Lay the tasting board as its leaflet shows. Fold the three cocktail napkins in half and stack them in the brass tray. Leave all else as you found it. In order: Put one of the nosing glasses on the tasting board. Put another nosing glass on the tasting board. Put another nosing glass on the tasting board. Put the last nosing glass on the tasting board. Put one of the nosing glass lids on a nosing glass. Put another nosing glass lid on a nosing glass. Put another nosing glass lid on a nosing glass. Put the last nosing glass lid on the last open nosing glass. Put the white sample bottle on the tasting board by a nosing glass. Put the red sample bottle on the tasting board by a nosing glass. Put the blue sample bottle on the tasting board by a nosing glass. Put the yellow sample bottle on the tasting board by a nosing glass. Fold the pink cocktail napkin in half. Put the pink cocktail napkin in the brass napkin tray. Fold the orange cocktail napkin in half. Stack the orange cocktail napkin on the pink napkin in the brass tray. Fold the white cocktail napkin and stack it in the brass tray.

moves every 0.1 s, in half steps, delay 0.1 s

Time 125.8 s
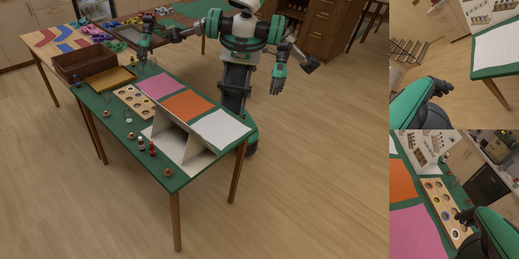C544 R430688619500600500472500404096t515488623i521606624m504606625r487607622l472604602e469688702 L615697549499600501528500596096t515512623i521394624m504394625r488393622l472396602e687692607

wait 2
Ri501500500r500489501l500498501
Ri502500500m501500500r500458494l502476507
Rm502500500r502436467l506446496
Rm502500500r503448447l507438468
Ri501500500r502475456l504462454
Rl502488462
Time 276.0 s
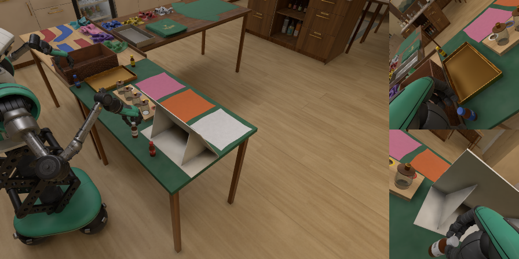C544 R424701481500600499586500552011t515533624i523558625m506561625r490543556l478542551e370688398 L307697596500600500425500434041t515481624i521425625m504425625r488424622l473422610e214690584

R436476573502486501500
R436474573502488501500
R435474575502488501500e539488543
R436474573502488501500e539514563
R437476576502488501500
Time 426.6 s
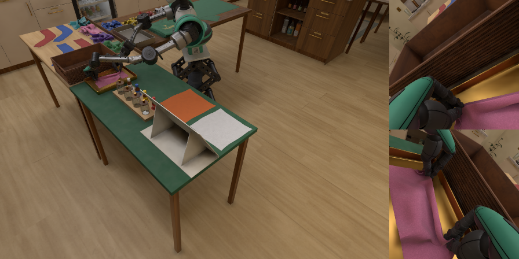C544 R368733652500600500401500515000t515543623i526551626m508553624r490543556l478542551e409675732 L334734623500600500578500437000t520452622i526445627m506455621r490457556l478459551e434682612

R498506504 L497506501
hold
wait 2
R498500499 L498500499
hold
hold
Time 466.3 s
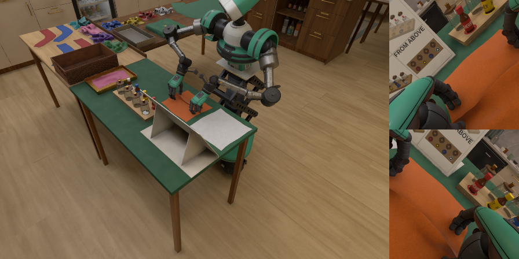C544 R476735580500600500436500423046t515514624i524576625m507574625r490541566l478539560e463678680 L506737542500600500584500554023t514475624i523438625m506436625r490460565l478461559e609702533

R492506494t500501500m500506501 Lt502485496r500500497
R492506494t500503500 Lt501491497i499504499m500504499r500500497l501499498
R492506494t500505500m500507501 L498504499t500496499l501499498
Rt500507500i500502500 L498506499r500500497l500500498
Rt501508500 Lt500498500i500502500r500500497l500500498
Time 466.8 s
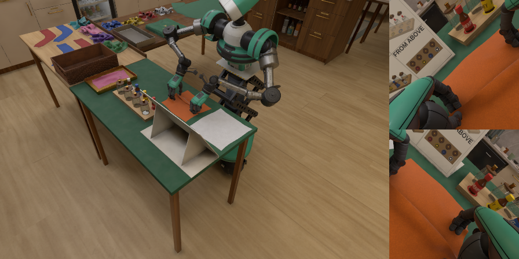C544 R475735579500600500436500423049t514511624i524575625m506576625r490541566l478539560e463678679 L506737542499600500584501554002t516460621i522444624m506442623r490460561l479460555e609702533

Rt501509500 Lt500500501i501501500m500501500l500500498
Rt501510500 Lt499502501i501500501m500500501r500499498l500499498
Rt501511499 Lt499503501
Rt501512499 Lt499503501i500499501r499499500l500500501
Rm500504502 Lt499503501r499500502l500500502
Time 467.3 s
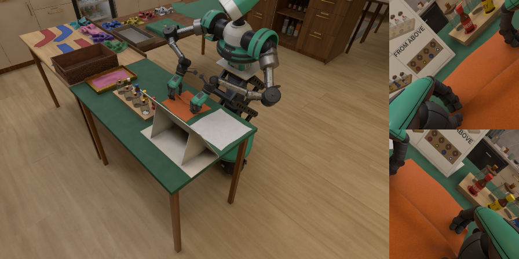C544 R475735579500600500436500423046t514515624i524576625m506577625r490541566l478539560e463678679 L506737542499600500584501554004t516463623i523445624m506443624r490459558l479459552e609702533

R493504497t501510499 Lm500499501r500500503l500501503
Rm500504502 Lt500503501r500500504l500501503
R493506497
R494506495t501500500 Li501498501r500500503l501500502
R492506494t500498501
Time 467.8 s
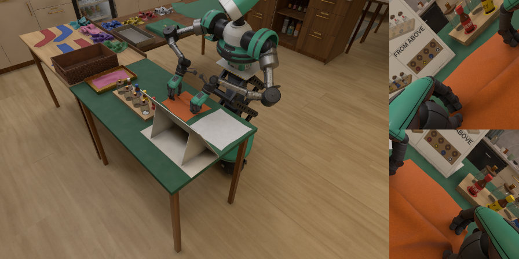C544 R475735579500600499436499423037t515524624i524576625m506575625r490541566l478539560e463678679 L506737542499600500584501554004t516463623i523445624m506443624r490459563l478460556e609702533

R490506493t500497501 Ll501500501
Rt500497501 Ll500500501
R492508494t500497500 Lr500501501
Rm500506501
R493506497 Lt499503501
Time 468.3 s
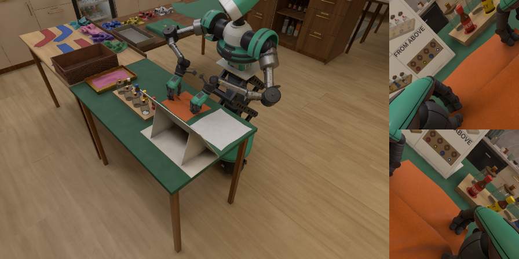C544 R474735577500600500436500423043t515518624i524577625m506576625r490541566l478539560e463678678 L506737542499600500584501554004t516463623i523445624m506443624r490460565l479460558e609702533

R495506497
R495506497
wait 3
R498500499
Rt499501500i500499501
hold
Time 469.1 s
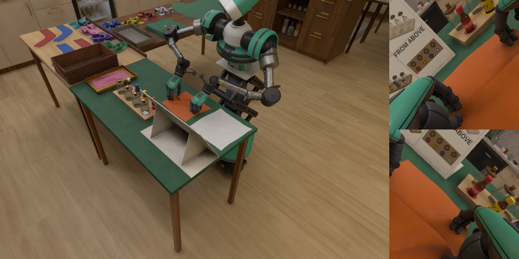C544 R473735577500600500436500423045t515518624i524577625m506579626r490541566l478539560e462678678 L506737542499600500584501554004t516463623i523445624m506443624r490460565l479460558e609702533

R498502499
Rm501502501
Rt500497500i500503499m501504500
hold
hold
Ri500501500m500503500
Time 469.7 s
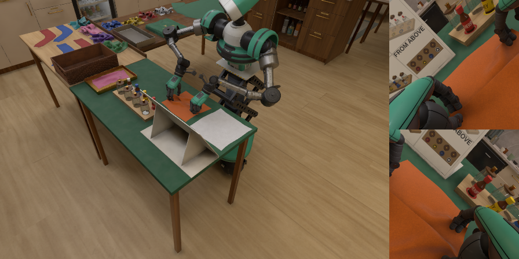C544 R473735577500600500436500423050t515515624i524579625m507581625r490541566l478539560e463678678 L506737542499600500584501554004t516463623i523445624m506443624r490460565l479460558e609702533

hold
Rm500502500
Rm500501500
Rm499500500
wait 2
R498502499t500504500i500496500m500496500
R498504499t500510500i500490500m500490500
R500508500t500512500i500488500m500488500
R500510500t500512500i500488500m500488500
Rt501499500i500495500m500489500
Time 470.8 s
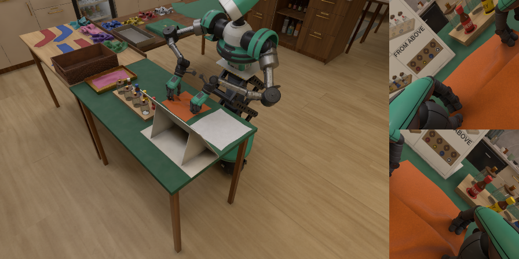C544 R474735577500600500436500423036t514518625i524568625m506571625r490541566l478539560e463678678 L506737542499600500584501554004t516463623i523445624m506443624r490460565l479460558e609702533

R496508498i500495500m500495500
Rt501505499i500499500m500499500
Rt501512498i500497499m500499498r500500499l501500499
Rt502518497i499496498m500497498r500500497l501500497
Rt502520496i499494498m500495498
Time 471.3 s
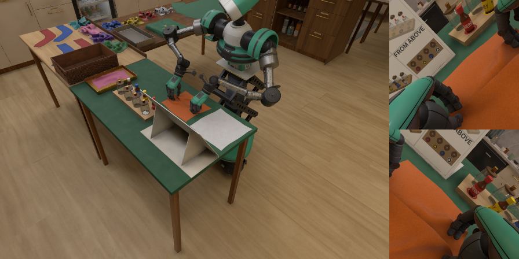C544 R474735577500600500436500423030t514518625i524562625m506564624r490541566l479539559e463678677 L506737542499600500584501554004t515463623i523445624m506443624r490460565l479460558e609702533

Rr500500497l501500497
Rt501511498i500497500m500497500r500500497l500500498
R498500499500500500500t500496502i501504502m500502502r500500503l500500503 L498500499500500500500
Rt499495503
Rt500497502i500503501m500501501r500500503l500500503
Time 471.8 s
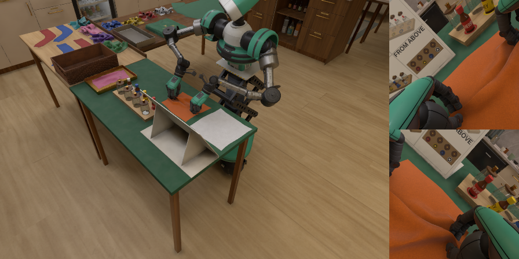C544 R473736577500600500436500423012t515533623i523559624m506561624r490540565l479539559e463678678 L506737542499600500584501554006t515465624i524444625m506442625r490460565l479460558e609702533

Rt500506499i500498500m500496499r500500498l500500498 L500502500
Rt501511497i499494499m500493498
Rl501500498
R502502501t500498500i500504501m500505501
R502498501499500502500t499476504i501523503m500524504r500500502l500500502
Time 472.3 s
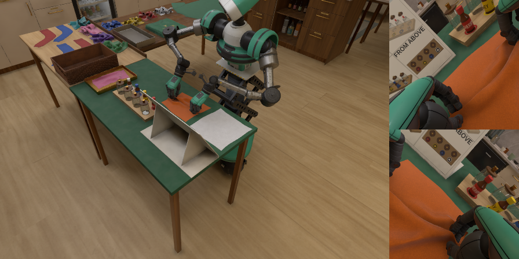C544 R473736577500600500436500423000t516541622i523556624m506555623r490540563l479539557e463678678 L506737542499600500584501554007t515465624i524444625m506442625r490460565l479460558e609702533

R504494502496500503500t499461503i501529502m500534502
R501490503496500503500t499465501i501534500m500527501
R504488502496500505500t500479499i500524497m500522498r500500501l500500501
R505488503495500506500i500511498m500509499
R509490504493500505500i500502500m500504500
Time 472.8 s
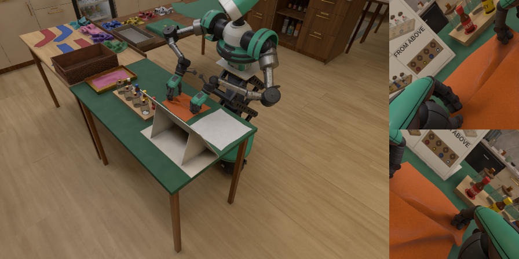C544 R474734577497600497436496423077t515501624i524594625m506593625r490540565l479539559e463678679 L505737542499600500584501554007t515465624i524444625m506442625r490460565l479460558e609702533

R508492506493500505500m500499500
R508492506493500505500
R509494504493500505500
R509496504493500505500
R511498505495500506500
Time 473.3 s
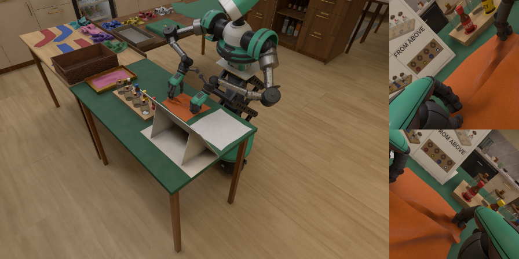C544 R476732579492599490436488424079t515500624i524594626m506594625r490540566l479539559e463679682 L506737542499600500584501554007t515465624i524444625m506442625r490460565l479460558e609702533

R508498506495500506500
R509498504493500505500
R506504505494500504500
R506508505496500505500
R505508504
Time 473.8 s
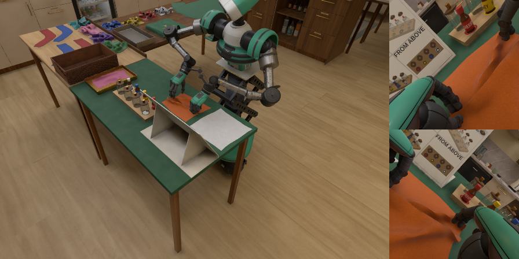C544 R478732580488598485437481425079t515500624i524594626m506594625r490540566l479539559e464680684 L506737542499600500584501554007t515465624i524444625m506442625r490460565l479460558e609702533

R504506502
hold
hold
hold
R500502500
R500504500
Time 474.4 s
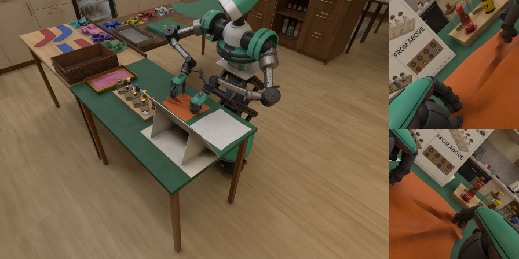C544 R478733580487598484437480425079t515500624i524594626m506594625r490540566l479539559e464681684 L506737542499600500584501554007t515465624i524444625m506442625r490460565l479460558e609702533

R500504500
R498504499
R498506499
hold
R502504501
R504504502
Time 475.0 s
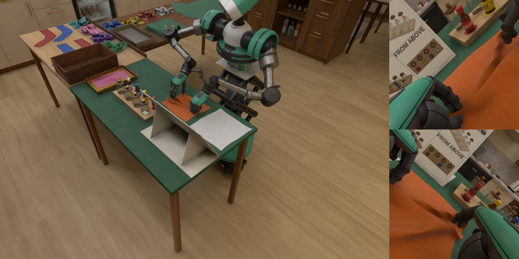C544 R478733580487598485437480425079t515500624i524594626m506594625r490540566l479539559e464681684 L506737542499600500584501554007t515465624i524444625m506442625r490460565l479460558e609702533

R509504504
R514506507
R518506509
R520506510t502496500
R521508508t503493500
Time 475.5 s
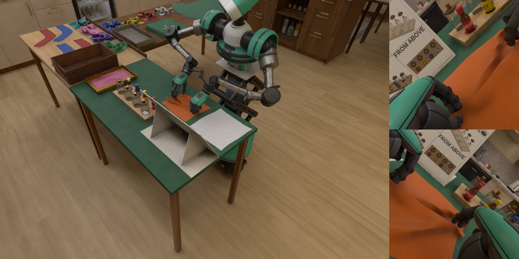C544 R482733582487598485437480425072t512506625i524594626m506594625r490540566l479539559e464682684 L506737542499600500584501554007t515465624i524444625m506442625r490460565l479460558e609702533

R521508508t504491500
R522508510t505489500
R523508511t506486499
R522510510t507485498
R522510510t507484498
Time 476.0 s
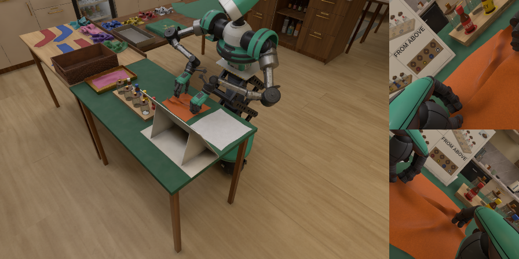C544 R485733583487598485437480425072t512507625i524594626m506594625r490540566l479539559e465683684 L506737542499600500584501554007t515465624i524444625m506442625r490460565l479460558e609702533

R523510511t507483498
R525510512t507482498
R523510511t507482497
R523510511t507483497
R522510510t507483496
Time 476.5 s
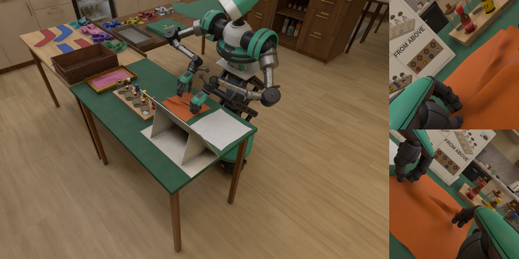C544 R490733585487598485437480425078t515501625i524594626m506594625r490540566l479539559e465684684 L506737542499600500584501554007t515465624i524444625m506442625r490460565l479460558e609702533

R520510510
R514510507
hold
Rt504489497
Rt504490498
Rt503491498
Rt503493498
R506508505t503494498
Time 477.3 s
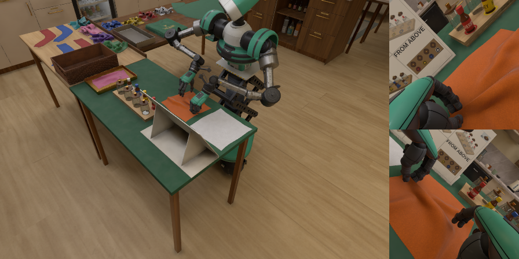C544 R492733586487598485437480425082t516497624i524594626m506594625r490540566l479539559e465685684 L506737542499600500584501554007t515465624i524444625m506442625r490460565l479460558e609702533

R507506508t503495498
R506506512
R505506513t502494499
R506506516t500493499
R505506518t499493499
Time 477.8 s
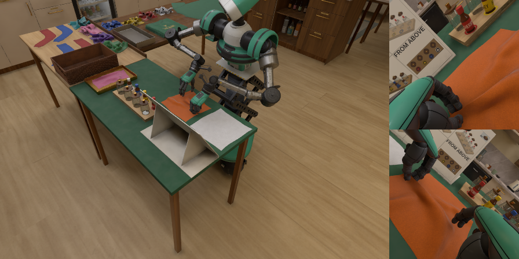C544 R492733589487598484437480425080t520499623i524594626m506594625r490540566l479539559e466685686 L506737542499600500584501554007t515465624i524444625m506442625r490460565l479460558e609702533

R505508518t497492498
R503508517t496492498
R502508514t495493498
Rt494493499
Rt493493499
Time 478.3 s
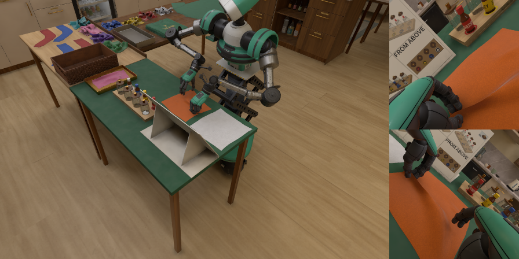C544 R493733591487598484437480425079t519499622i524594626m506594625r490540566l479539559e466684688 L506737542499600500584501554007t515465624i524444625m506442625r490460565l479460558e609702533

Rt492492499
Rt491492498
Rt491492498
R499500502500500500500t491492498
Rt491493498
R494498499502502501500
R491492496505502498500t502505502
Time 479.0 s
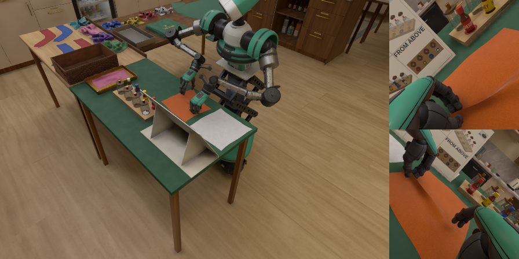C544 R493734592488598485436481425087t510492620i524594626m506594625r490540566l479539559e466684688 L506737542499600500584501554007t515465624i524444625m506442625r490460565l479460558e609702533

R484486488506504496500t506508504
R475486483507504495500t506508504
R467492482507504495500t503504502
R463494480505504494500
R464496478505504494500
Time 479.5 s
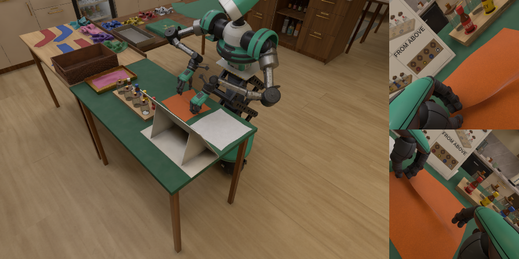C544 R487731589491599491433488427079t515500624i524594626m506594625r490540566l479539559e465682685 L506737542499600500584501554007t515465624i524444625m506442625r490460565l479460558e609702533

R464494478506504492500
R466500479508504493500
R465504481508504493500
R470512483507504495500e495494482
R479518488504504495500
